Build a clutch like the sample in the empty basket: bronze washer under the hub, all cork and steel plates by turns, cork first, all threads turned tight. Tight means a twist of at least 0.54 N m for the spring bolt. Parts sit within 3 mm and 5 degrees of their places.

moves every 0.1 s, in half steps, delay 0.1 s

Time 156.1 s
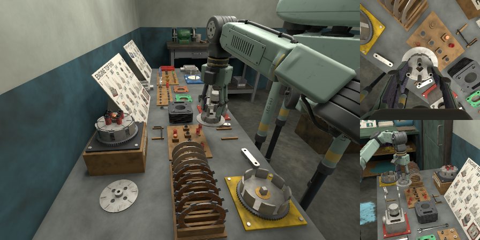C531 R529568383499600501424499565055e571528305

R548510385e654504465
R550510386e653506482
R548510385e652504496
R548508387e640506509
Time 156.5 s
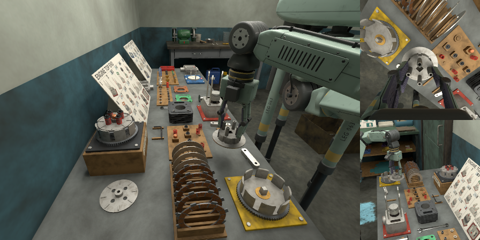C531 R540571358500600501423499564055e605530298

R547508386e633498523
R543508394e613500527
R538510406e590492531
R525522437e559494523
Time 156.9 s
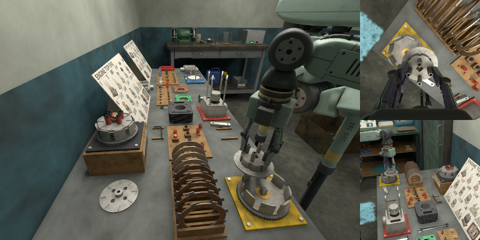C531 R551573334500600501423499564055e633531302

R514534467
R504524489
hold
hold
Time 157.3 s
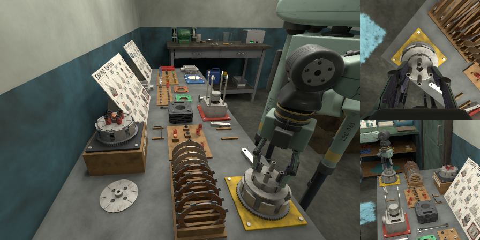C531 R555579325500600501423500564055e642532305

hold
hold
R503512500
R506526500498498501500
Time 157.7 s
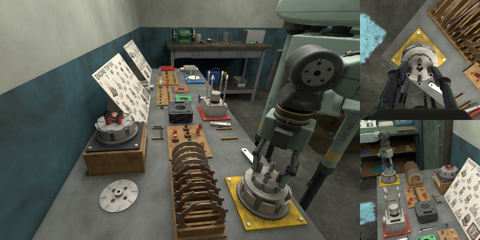C531 R555579325500600500423500564055e642532305

R506530500
R503528500
R499528498
R500524500
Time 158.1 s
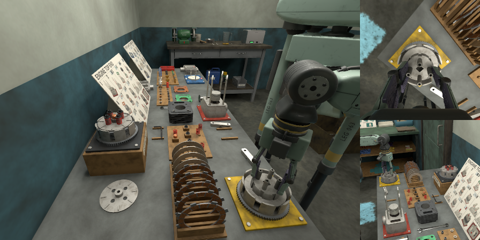C531 R555586325500600500422500563055e643536305

R500512500
hold
hold
R500500500500500500512
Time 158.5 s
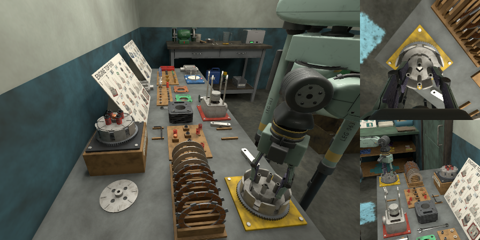C531 R555589325500600500423500563054e643537304

hold
hold
hold
R500494500
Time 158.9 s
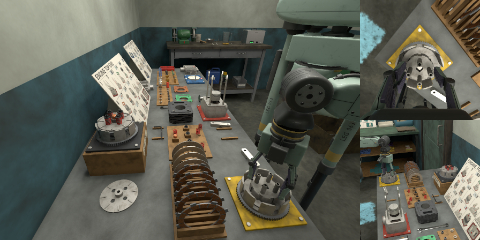C531 R555589325500600500423500563066e643537304

R497466500500502500500
R489438496502508499500e484468500
R459436480502522499500e454466489
R429448463500536500500
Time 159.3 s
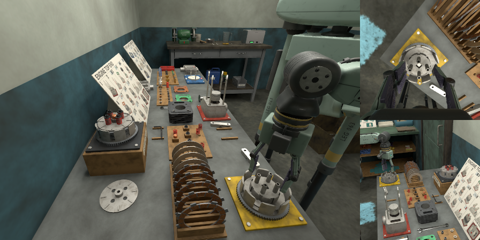C531 R553580324500600500426500567066e642534304

R413458457499544498500
R407462453499548498500e405486479
R404464453500548500500e413464493
R408464455498546501500e419462501
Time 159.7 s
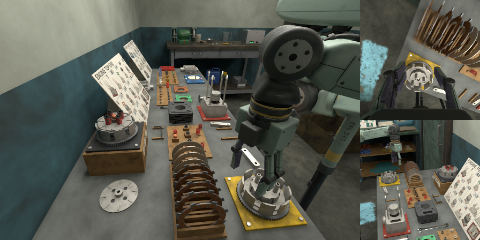C531 R535571314501600501451500587066e623530299

R413464457497544503500e419484498
R421470460498540501500e422496498
R436478465498534501500e436496502
R451482474498526501500
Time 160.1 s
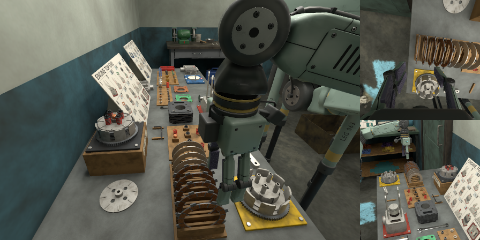C531 R517563305501600501481499598066e605526299

R471488485498514501500
hold
hold
R500500500498500501500
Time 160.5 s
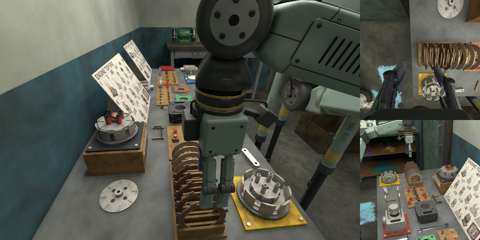C531 R512561303501600501490499599066e598525299

R500502500498500501460
R499506498500500500460
R499512498500500500460
R497514500500502500460
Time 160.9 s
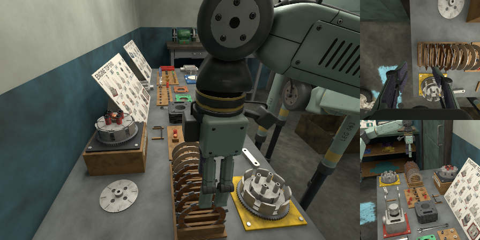C531 R512562302500600500490500599055e599526299

R499514498498500501463
R499514498
R499516498500500500500
R499516498
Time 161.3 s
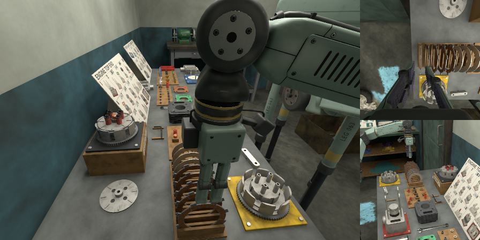C531 R511565302500600499490501599020e599527299

R499518498
R500526500
R498536501e507510496
R500540500
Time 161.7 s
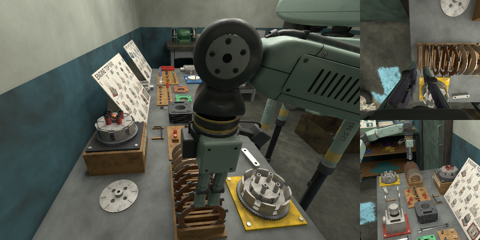C531 R511571302500600500490500600014e599530298

R500536500
R500522500
hold
hold
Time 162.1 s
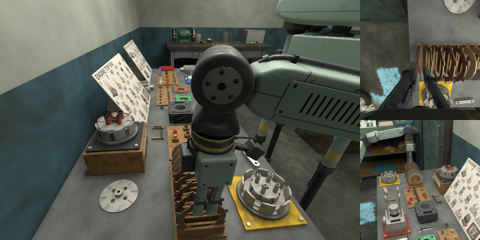C531 R511577302500600500490500600014e600532297

hold
hold
R500500500500500500486
hold
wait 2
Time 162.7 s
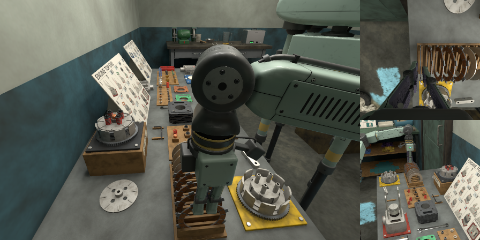C531 R511577302500600500490500600007e600533297

hold
hold
R500478500
R502440499
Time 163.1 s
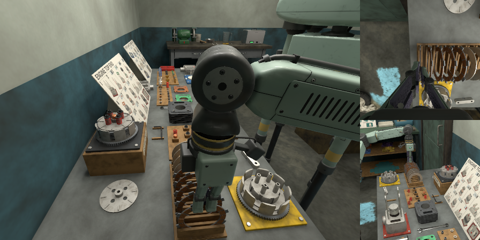C531 R511576302500600500490500600003e600533297

R517408498504498502500e509460511
R540396497514496504500e532462510
R566408496528494508500e559482504
R585434498542490512500e590496504
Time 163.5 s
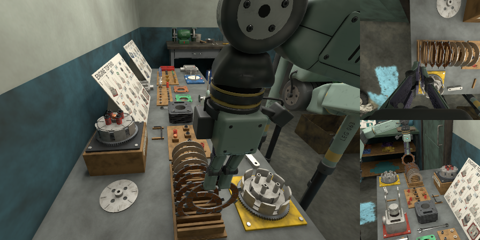C531 R517557302497600507488493599003e603526299

R589470502553486515500e601530498
R583504508560486517500e596572492
R574530510562486517500e590600494
R571538512564486516500e588610504
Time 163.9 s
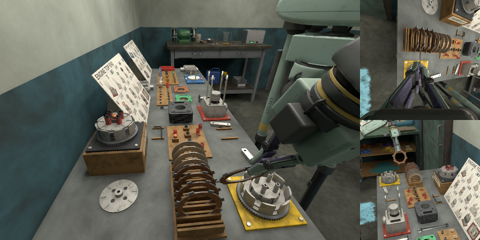C531 R535552303483589542482455587003e623532299

R575542517565484518500
R574546521564484516500
R571548524562486517500
R567546526560488517500
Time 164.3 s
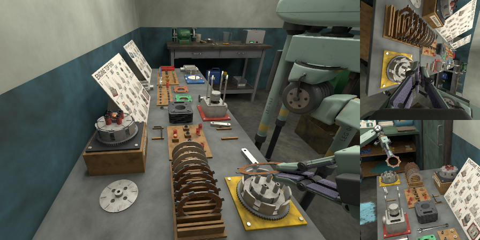C531 R551562307465557574482418554003e642558302

R558550524551490514500
R540560519538492510500
R523564512521496506500
R510562505510498502500
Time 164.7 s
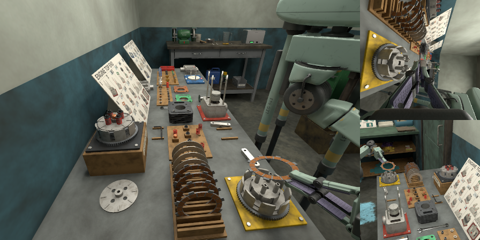C531 R562573311454526585489403523003e654584314

R501544502
R498520501
hold
R500500500
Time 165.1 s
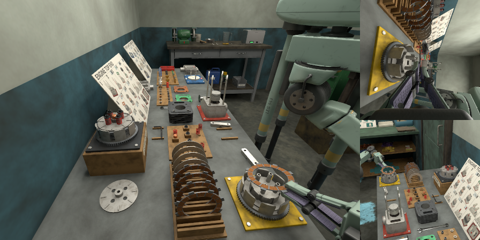C531 R562581312454524585489403521003e655592319

hold
R500508500
R500520500
R500530500
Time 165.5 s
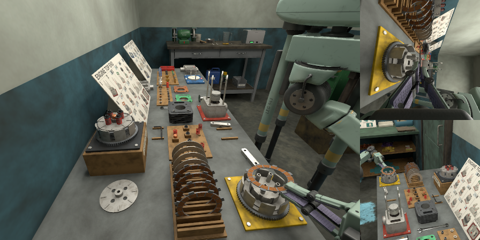C531 R562582312454524585489403521003e655592319

R498530501499502498500
R498524501
hold
hold
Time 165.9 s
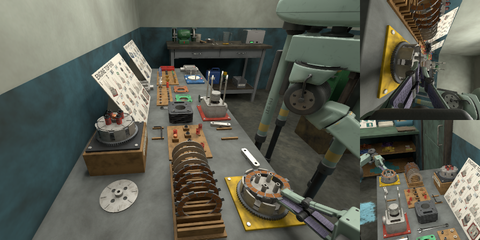C531 R562588312454525586488403522003e654595320

hold
hold
R500500500500500500510
R500500500500500500506
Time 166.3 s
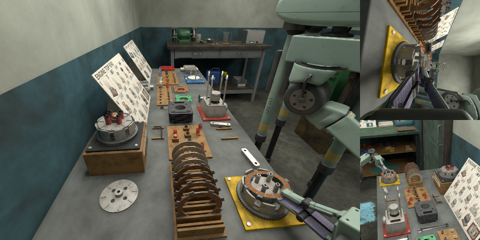C531 R562588312454525585488403522003e654595320

hold
hold
R502500499
R506498492e504492499
R511494482501498502500e506488498
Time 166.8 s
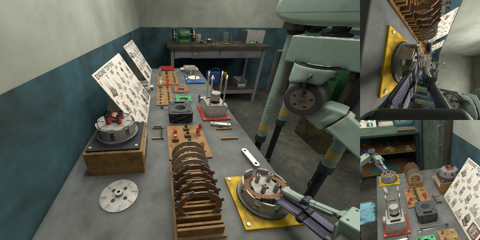C531 R562588312454525585488403522012e654595320

R513492478
R511490480
R507486484
R505482490
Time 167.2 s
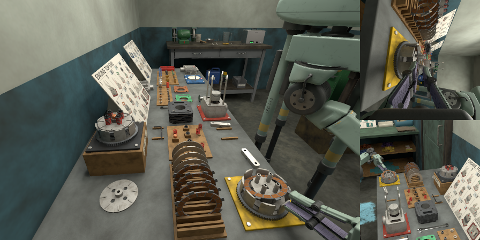C531 R565586308453524585489403521012e654593319

R502488496
R502496499
hold
hold
R492490518
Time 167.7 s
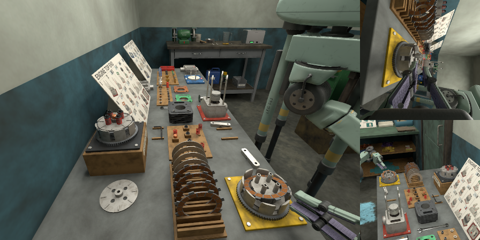C531 R566584306453524585489403521012e654591318

R483486533
R483498533
R487512525502500499500e504508507
R492520512
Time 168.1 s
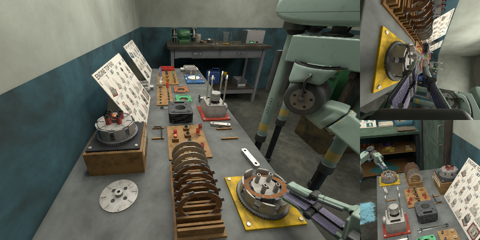C531 R563582312454524585489403522012e655593319

R497522505
R500520500
R500520500
hold
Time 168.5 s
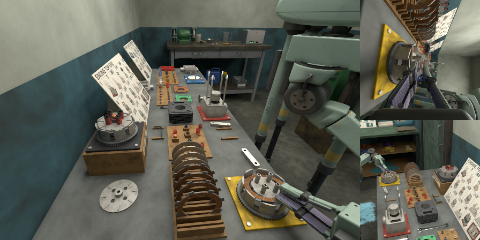C531 R562587313454524585488403521012e655595320

R502500499
R505490493
R507480486
R508476482
